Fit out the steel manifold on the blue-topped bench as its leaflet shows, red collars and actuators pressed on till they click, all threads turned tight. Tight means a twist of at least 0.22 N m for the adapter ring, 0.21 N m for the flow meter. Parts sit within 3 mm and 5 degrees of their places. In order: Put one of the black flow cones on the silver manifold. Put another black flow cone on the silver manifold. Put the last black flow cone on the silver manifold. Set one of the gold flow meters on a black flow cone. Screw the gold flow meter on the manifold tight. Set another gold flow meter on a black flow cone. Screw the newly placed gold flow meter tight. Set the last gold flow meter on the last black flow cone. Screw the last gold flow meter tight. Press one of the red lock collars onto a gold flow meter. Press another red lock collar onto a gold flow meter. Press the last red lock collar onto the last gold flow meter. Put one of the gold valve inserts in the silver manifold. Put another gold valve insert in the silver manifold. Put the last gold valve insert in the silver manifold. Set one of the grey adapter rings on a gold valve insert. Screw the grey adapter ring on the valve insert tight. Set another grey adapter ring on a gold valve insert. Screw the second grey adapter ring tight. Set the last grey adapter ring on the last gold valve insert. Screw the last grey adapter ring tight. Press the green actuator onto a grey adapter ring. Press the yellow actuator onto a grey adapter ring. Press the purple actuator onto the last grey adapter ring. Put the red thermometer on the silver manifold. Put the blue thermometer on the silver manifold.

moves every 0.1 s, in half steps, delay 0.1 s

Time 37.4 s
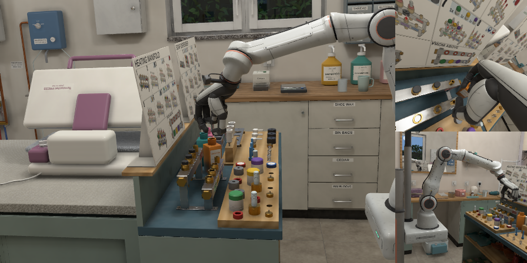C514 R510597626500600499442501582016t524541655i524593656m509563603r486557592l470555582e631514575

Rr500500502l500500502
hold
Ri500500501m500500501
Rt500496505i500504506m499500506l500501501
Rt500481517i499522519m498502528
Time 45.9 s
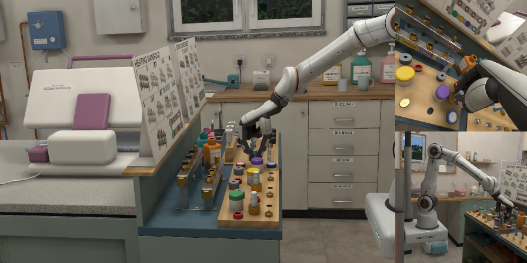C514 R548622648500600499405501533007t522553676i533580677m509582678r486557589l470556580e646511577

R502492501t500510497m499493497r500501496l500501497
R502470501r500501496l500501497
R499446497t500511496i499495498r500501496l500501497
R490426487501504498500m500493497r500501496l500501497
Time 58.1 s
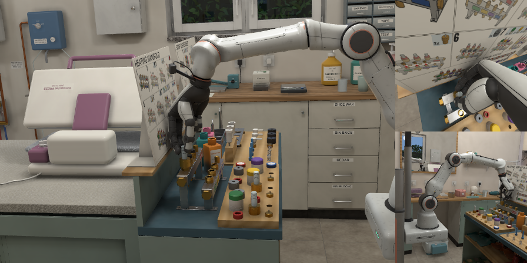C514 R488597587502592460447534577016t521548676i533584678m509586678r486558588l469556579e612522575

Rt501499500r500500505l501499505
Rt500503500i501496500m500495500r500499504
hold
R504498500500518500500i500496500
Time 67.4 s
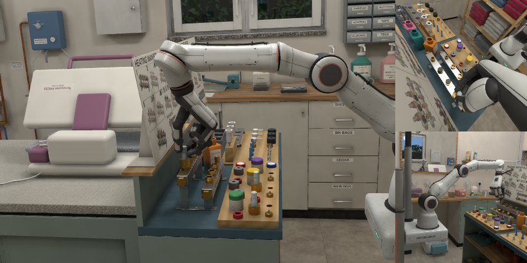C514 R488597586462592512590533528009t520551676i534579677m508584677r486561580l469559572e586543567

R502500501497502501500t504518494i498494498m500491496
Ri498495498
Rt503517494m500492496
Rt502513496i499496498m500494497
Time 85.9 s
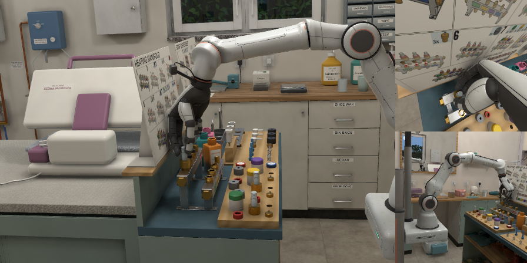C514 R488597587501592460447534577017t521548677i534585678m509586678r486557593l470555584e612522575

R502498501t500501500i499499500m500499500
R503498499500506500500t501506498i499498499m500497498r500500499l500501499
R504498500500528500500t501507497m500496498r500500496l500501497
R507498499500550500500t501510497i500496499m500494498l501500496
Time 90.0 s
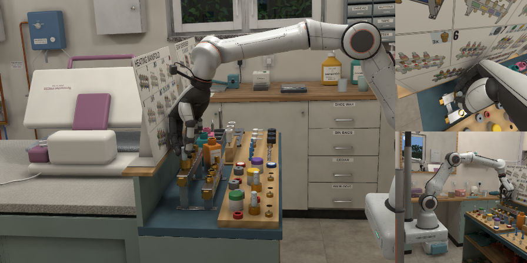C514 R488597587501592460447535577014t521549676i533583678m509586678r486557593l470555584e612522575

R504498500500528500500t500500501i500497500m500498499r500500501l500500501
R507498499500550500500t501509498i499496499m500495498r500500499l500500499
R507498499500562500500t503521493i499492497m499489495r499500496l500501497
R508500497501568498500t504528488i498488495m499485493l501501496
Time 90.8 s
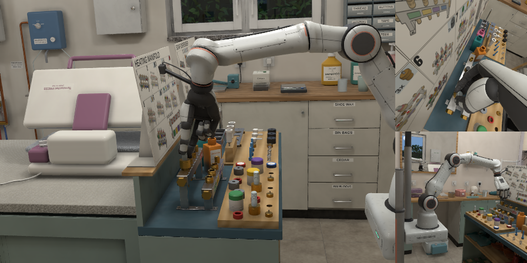C514 R488597587467592477532533589009t519552676i533578677m509585678r486558586l470557578e607524569

R506500492496598498500t505522493i499494498r500501496l500501497
R503500493496598500500t505521493m499487495r500501496l500501497
R503500493496590500500t505520493r500501496l500501497
R500502494496576498500t505519493i499495498m499488495r499501497
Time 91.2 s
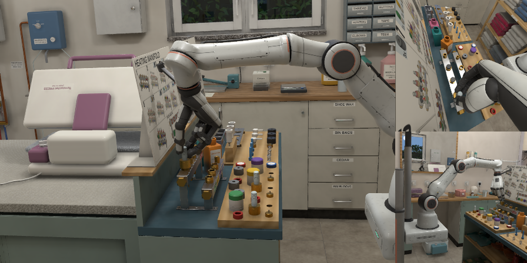C514 R488597587460592505583533545009t520552676i533578677m509585678r486559581l469559574e592537566

R500502496496546500500t504518494r499502498l500501498
Rt504518494i499496498m500490495
Ri499496499
R502500501
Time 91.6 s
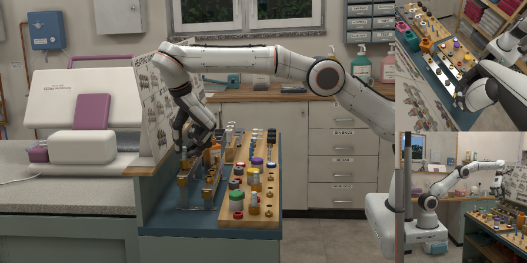C514 R488597587462592513590533527009t520551676i533578676m509585678r485561579l469560572e586544567

Rt503514496i499497499m499492497
Rt501505499i500499499m500497499
R502500501500492500500t500499500i500501500m500501500
R503500503500464500500t500499500i500501500m500502500
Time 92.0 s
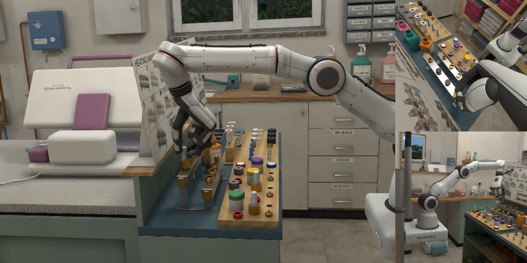C514 R488597586462592512590533529011t520550676i533579677m509585678r485561579l469560572e586543567

R503500508500432500500t500499500i500501500
R503496508497412501500
R503494508497404501500m500499500
R501494509499400502500
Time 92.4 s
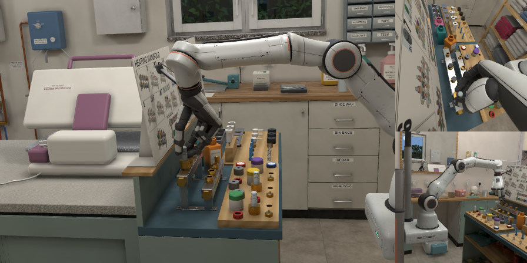C514 R488598587462592491564534569014t520549676i533581677m509587678r485561579l469560572e596533567

R499496508501400503500
R499496508501408503500m500499500
R498496506500416500500r501500500l499500500
R496496505500422500500
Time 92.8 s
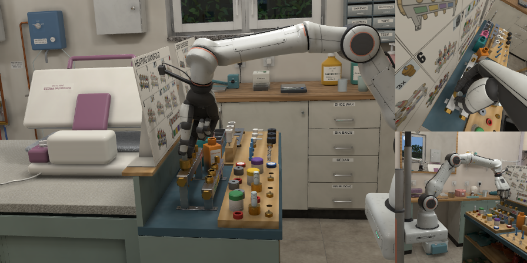C514 R488598587481592465496535594013t520549676i533581677m509586678r486561579l468560572e610522571

R497496503501430503500i499499499
R497496503500434504500r499500500l501500500
R497496501498440504500
R497496501498464504500i500498500
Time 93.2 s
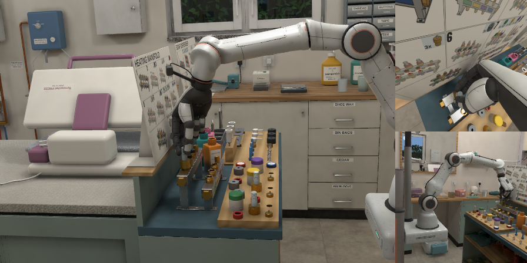C514 R488598587500592460451535580014t520549676i533581676m509586678r486560579l468560572e611522574

Rm500498500
hold
Rm500499499
Rt501500500i501504501r500497514l502496513
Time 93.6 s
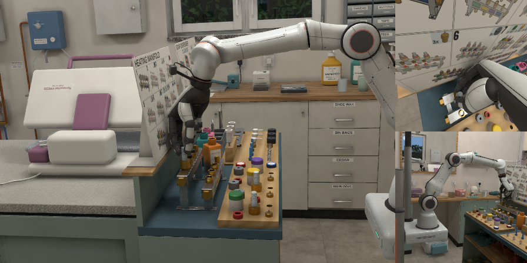C514 R488597587501591460447535577013t520549676i533580677m509586678r486560579l468560572e612522575

Rt502509498i499500500m500494498r500497513l502496511
R504498502500506500500t503519494i499495498m499490496r500499507l502498506
R506498500500528500500t503520494i499492498m499489496r500500496l501501496
R507498499500550500500t502516495i500496499m499491496r500500496l501501496
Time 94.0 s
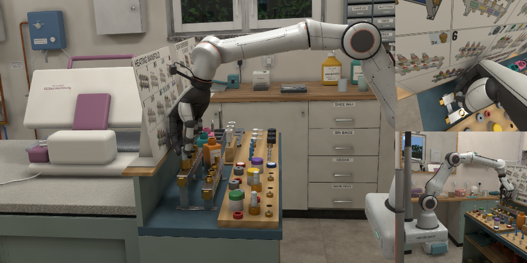C514 R488597587499591460450535580011t521551676i533580676m509585678r486558590l470556582e612522575

R510498498501562498500t502517494m499489495r500501496l501501497
R510500498499568497500t503518494i499496499m499488495r500501496l501501497
R508500497499574497500t503520493i499495498m499486494l500501497
R509500495499580497500t503522492i499494497r500501496l500501497
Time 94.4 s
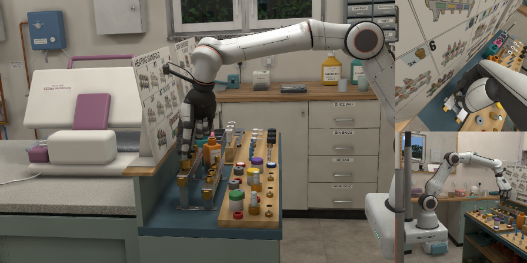C514 R488597587479592466493534594009t521552676i533579677m508586678r486558585l470558577e612521571

R509500495499588497500t503521493i499495498r500501496l500501497
R508500492497594497500t502520493l500501497
R506500492496598498500m500487495r499502498
R503500493496598498500
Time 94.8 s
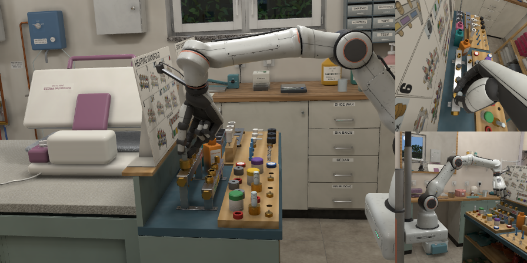C514 R488597587461592492562533571009t519552676i533578676m509586678r486559580l469559573e600530567

R503500493496590498500t504519494i499497499r499502499
R503502493496576500500t506518494r500501499
R502502496496546500500t508517494m499487494
R503502499496516500500t508516495i499498499
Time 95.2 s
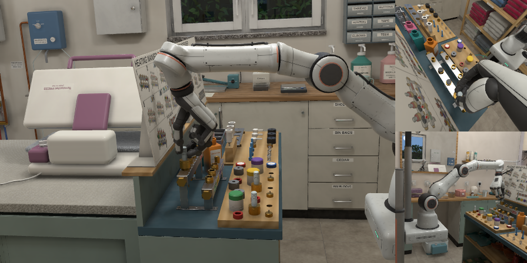C514 R488597587462592514590533528009t517552676i533578676m510586679r486561580l469559572e586544566

Rt509516495
Rm499489495
Rt507512497i500498500m499492497
Rt501504499i500499500m500498499
R501500503498490499500t499500500i500499500m500501501
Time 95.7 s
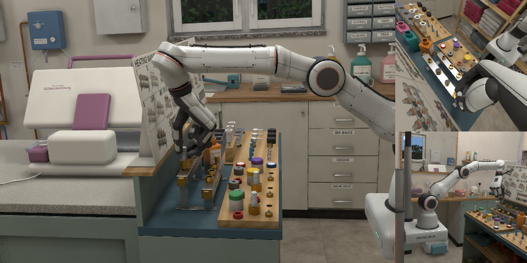C514 R488597586463592513590533527009t518551676i533579676m509584678r486561580l469559572e586544566

R500500506502452494500t499499499i499501499m500503500
R499500508506414490500t499498499i500502499m500504500
R500496506510398491500t500498500i500502500m500503500
R500494504512398492500t501494500i500506500m500505500r500499502l500499502
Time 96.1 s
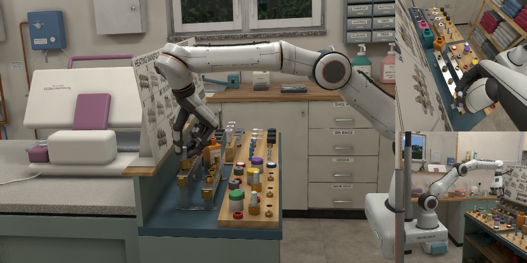C514 R488598587465594500572527564014t517549675i533581676m509587678r486561580l469559572e595534566

R502494505513402495500t502490501i500511501m500508500
R500496504514406497500t503491501i500511501m500506500r500497508l501497507
R501496503517408501500t503494501r500498506l501499505
R500498500522410500500i500503501l502497505
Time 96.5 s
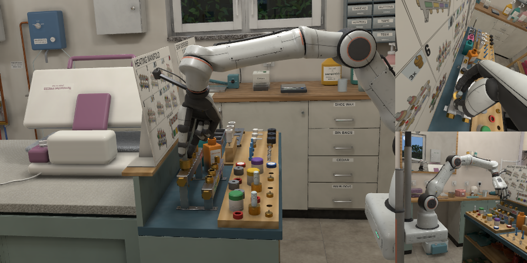C514 R488598587475596486511517598033t519540676i533592677m509595678r486558585l469557577e611522567

R501502498528410501500i500502501r500500503l501498504
R502508496533410503500r500500503l501498504
R504514495536414508500r500500503
R506518496532420511500r500500503l500501502
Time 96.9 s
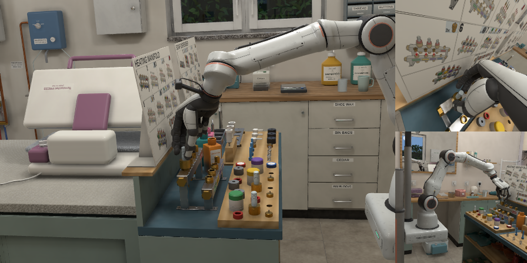C514 R488600586483598493446497584036t521538677i533595678m509595678r486558590l470554582e624516568

R507522499528424512500r500500503
R506522500523434512500l500501502
R506518500513460510500r500499502
R504510502504486506500
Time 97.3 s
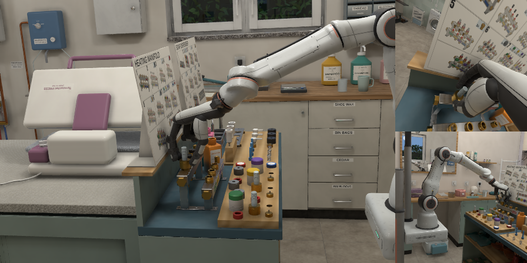C514 R488605586477597502413479544036t521538677i533595678m509595678r486558593l470555584e631513570

R504504502
hold
hold
hold
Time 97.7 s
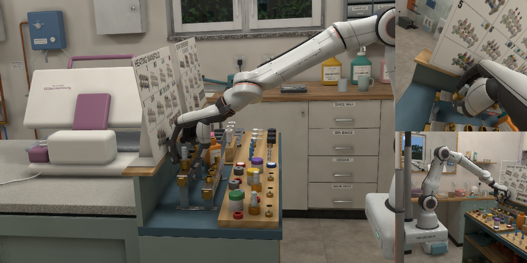C514 R489606586476597502412477541036t521538677i533595678m509595678r486557594l470555585e632513570

Rt501503500i500497500m500497500
R502498501500502500500t501506500i500494500m500494500
hold
R502498501500506500500t500505500i500494500m500494500
R501500498500520500500t500505499i500497499m500497499r500500499l501500499
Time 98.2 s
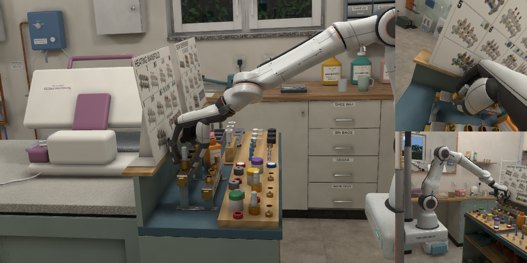C514 R489606586476597502412477543028t521542677i533590679m509590679r486557594l470555585e631513570

R501500498499538502500t501518495i499491497m499491496r500501496l501501497
R502500496499550502500t504529490i498486495m499486493r500500496l501501496
R500498496502558501500t505530489m499485493r500500496l501501496
R497498497502560501500t507529490i497485495m499484493r500500496l501501496
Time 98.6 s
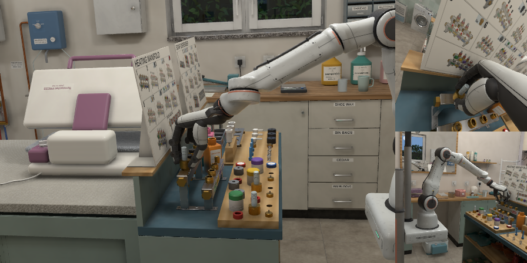C514 R489606586477597510433477571023t518545676i534588678m509590678r486557590l470556581e626515566

R497498497502560501500r500500496
R499498497502560501500t510529490m499483493r500501496l500501497
R498498499502556501500r500501496l500500497
R500498500500536500500
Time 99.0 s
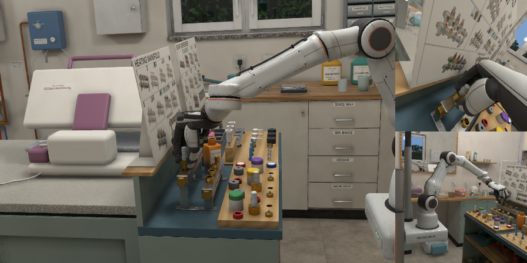C514 R488606586483597519469476592023t514545676i534587678m509590678r486558585l470558577e612522561

Rt514528491i497487496r499501496l500501497
hold
Rt516527492m499483493r499501497l500501497
Rt512520495i498491497m499487495
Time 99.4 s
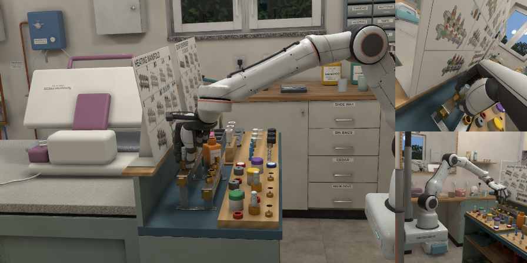C514 R488606586484597520474476594022t515545676i534587678m509590679r486559581l469559574e610523560

Rt504507499i499497499m500495499r500500501l500500501
R506498502t496500500i500501500m501500500
R506498502502500501500t496499500i500502500m500501500
R506500502502494501500t497499499i500502500m500501499
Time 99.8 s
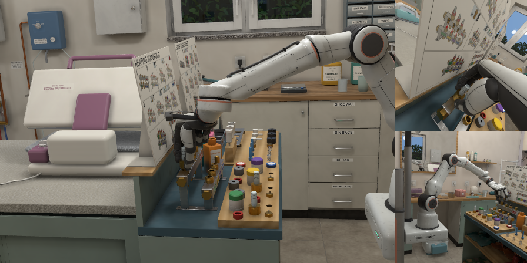C514 R488606586484597520474476593027t516543676i534588678m509592680r486558582l469559574e610523560

R505500504500474500500t498498499i500502500m500502499
R507498505500452500500t500496499i500505500m500504499r500499502l501499501
R508496506500440500500t504495500i499505500r500499503l500500503
R507496505497438501500t506497501m500501500l501498507
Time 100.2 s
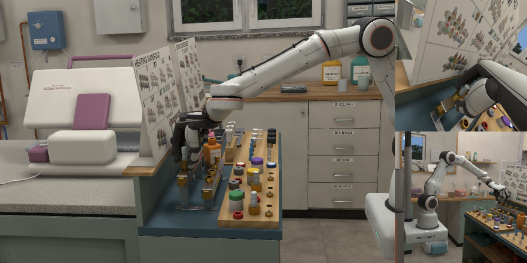C514 R488606586480597515446476581035t515539675i534593678m509596678r486558584l469558576e620517564

R507498505497438501500t505499501m500499500r500499507
R507498505497438501500t503501501l500500504
R507498505497448501500r500500506l500500502
R505496504498458504500r500500503l500500502
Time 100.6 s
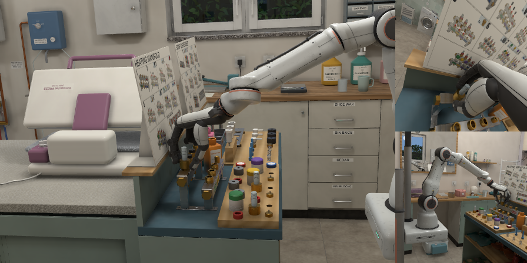C514 R489607586476597504417477551036t520538677i533595678m509595678r486557591l469557582e630514569

R503494503498474504500r500500503l501498503
Rl501499501
Rl501499501
hold
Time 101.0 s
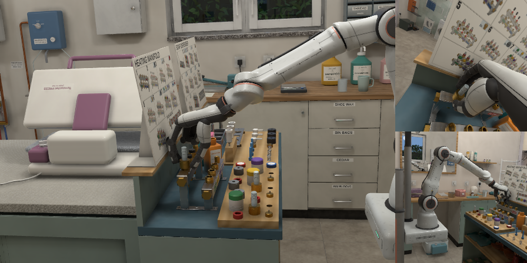C514 R489606586475597501412476541035t521538677i533595678m509595678r486556594l470555585e632513570

Rt501503500i500498500m500497500
Rt501506500i500492500m500494500
R502498501500502500500i500495500
Rt500500499i500495500m500494500
R503500499500504500500t500505498i500497499m500497498
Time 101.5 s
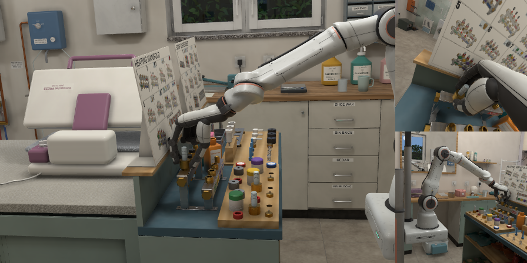C514 R489606586475597501412477542028t521541677i534590678m509590679r486556594l470555585e632513570

R503500499500520500500t502518495i499491497m499492496r500501497l500501497
R502500496500536500500t503530491i498486495m499487494r500500496l501500496
R500498496502550501500t504534489i497484495m499484493r500500496l501501496
R499496497502558501500t506532489m499483493r500500496l501501496
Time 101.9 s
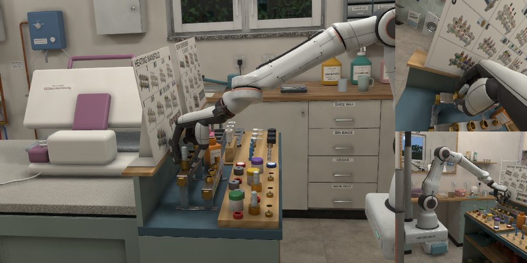C514 R489606586476597507425477562023t518545676i534588678m509590678r486556590l470556581e629514568

R499496497502560501500r500500496
R498498499502560501500t511531490r500501496l501501497
R500498500501562498500t513529490i497487495r500501496l500501497
R502498501501560498500t515528491i497489496r500501496l500501497
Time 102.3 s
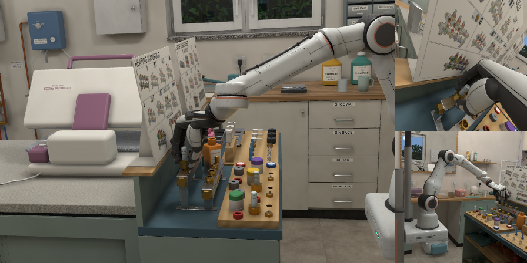C514 R488606585481597517459477588022t513545675i534585677m509591679r486557585l470558577e616520562

R504498502502538501500t515527491m499483492r499501496l500501497
R502498501502514501500t515526492m500485493r499501497l500501497
Rt516525492r499501497
Rt517525492r500502498l500501498
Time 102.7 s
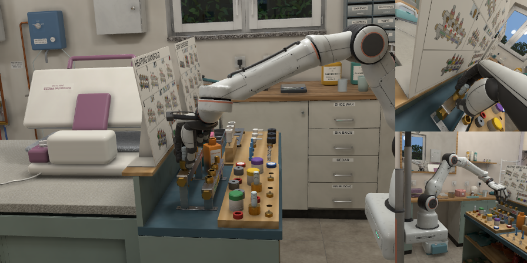C514 R488606586484597520474476594022t514546675i534588678m509590678r486558580l469559573e610523560

Rt514520494i497489496m499488495
Rt505508499i499496499m500495499r500500501l500500501
Rt499500500i500501500m500501500r500499501
R502498501502500501500t500499500m500501500
R502496501t501499500i500502500m500502500
R504478502t501498500i500502500m500502500
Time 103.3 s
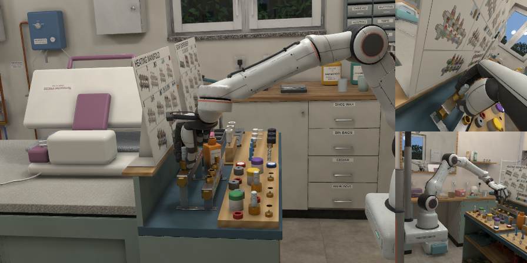C514 R488606586485597521473476593026t513544676i535590678m509592679r486558581l469559574e610523560

R504454502499498502500t502496500i500505500m500504499r500499501l501499501
R512432503498492499500t505495500i499504500m500503499r500499503l501498505
R524426506500484496500t506496501r500499508l500499505
R546450509499468493500t505499501l501498507
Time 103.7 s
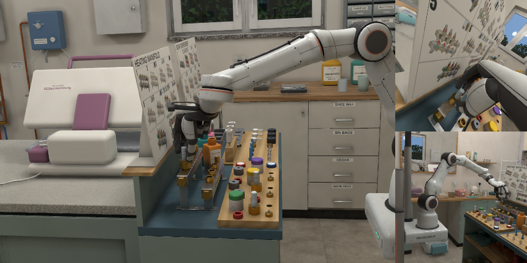C514 R489595586484597520469476592035t516539676i534594678m509595678r486557583l469557576e616519562

R567488511498452490500t503500501m500499500l501498505
R579514514498442490500r500500503l501498504
R583524515496438490500t501500500r500500503l500500502
R579526514496442490500t501500500r500500503l500500502
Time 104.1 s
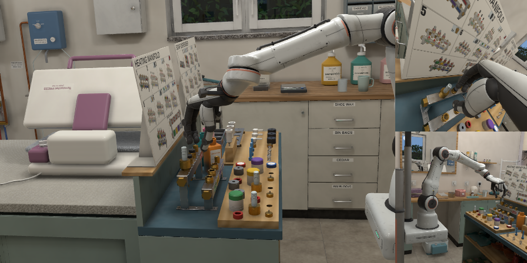C514 R501593587485598514441480578035t520538677i534595678m509595678r486557590l470555582e635513566

R572522510496448490500r500500503
R565520510498452490500
R554516510497460492500
R544514508497468492500
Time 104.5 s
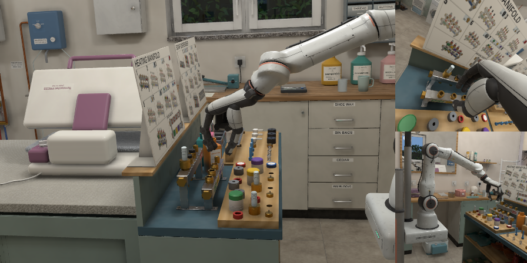C514 R517598589489599507413487547035t521538677i534595678m509594678r486557593l469555584e655510568

R539512505499470493500
R541514506498470495500
R540514508496470494500
R540514508497470492500
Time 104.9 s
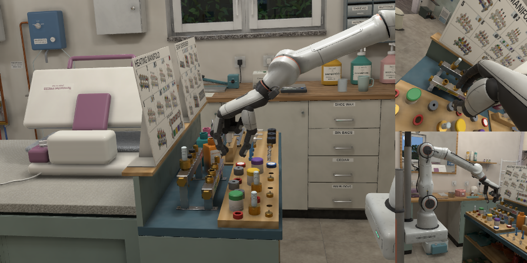C514 R527602591492600504403492522035t521538677i534595678m509594678r486557594l469555584e663511567

R541514506497470492500
R541514506497470492500
R543522507497466492500
R547530507497462492500
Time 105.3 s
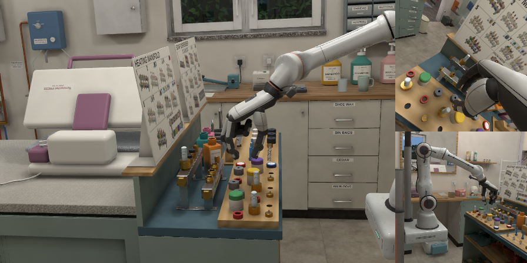C514 R536605592497600502400497499035t521538677i534595678m509594678r486557594l469555584e665511565

R539534505498470495500
R518536503497486497500
R506530500
hold
